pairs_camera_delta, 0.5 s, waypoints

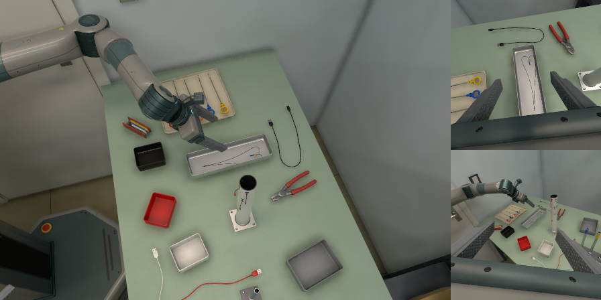R -287 268 515, 39 -53 76, 79 61 2, 128. L -25 -52 1018, 56 25 79, 27 84 -46, 100. Camera 1063, 0 -48 -88

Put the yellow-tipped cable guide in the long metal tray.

R: position x=+0 y=+0 z=+0 rotation rx=-0.1 ry=+0.1 rz=+0.0 | L: position x=-12 y=-1 z=-8 rotation rx=-0.1 ry=-0.5 rz=+0.1
